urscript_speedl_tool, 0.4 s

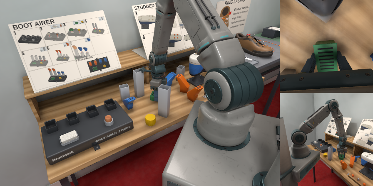R 68 584 830, 0 100 0, 35 0 94, 50. Base. Camera 603, -3 56 83, 100 5 0

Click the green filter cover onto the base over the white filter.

speedl(in_tool([0.012, -0.022, -0.175, 0.01, 0.00, -0.04]), a=5)
rq_move(170)
set_base([0.000, 0.000, 0.000])
